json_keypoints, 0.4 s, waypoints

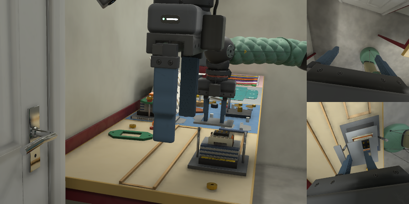R 646 -276 147, 0 0 -100, -100 0 0, 38. L 605 469 321, 0 0 -100, 0 -100 0, 110. Base. Camera 518 893 422, 26 -95 -19, -96 -27 4
{"right": {"points": [645.2, -275.4, 267.3, 674.4, -276.1, 147.4, 616.9, -275.9, 147.1]}, "left": {"points": [605.6, 469.3, 440.7, 605.4, 404.3, 320.7, 605.4, 534.3, 320.7]}, "base": [0.0, 0.0, 0.000]}

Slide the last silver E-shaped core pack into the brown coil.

{"right": {"points": [621.8, -214.6, 221.3, 645.6, -214.6, 101.3, 598.1, -214.4, 101.3]}, "left": {"points": [605.8, 470.5, 440.3, 605.6, 405.5, 320.3, 605.5, 535.5, 320.3]}}
